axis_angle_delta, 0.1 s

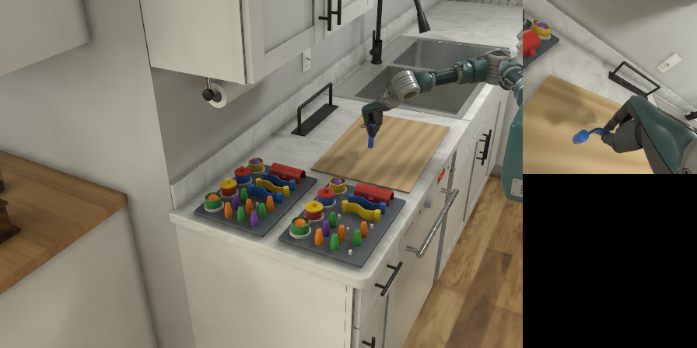R 576 -241 101, 2 -1 -100, 96 -26 2, 0, tips 15 37 125, 17 51 125, 6 44 66, -10 40 59, -21 40 53. Base. Camera -31 1332 955, 48 -71 -52, -84 -53 -5

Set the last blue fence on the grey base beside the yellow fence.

position: -1.7 5.2 0.0; rotation: 0.05 -0.01 1.00 9.5; thumb: 0.1 0.9 -0.3; index: 0.0 -0.2 -0.2; middle: 0.0 0.0 -0.1; ring: 0.0 0.1 -0.1; little: 0.0 0.0 -0.1
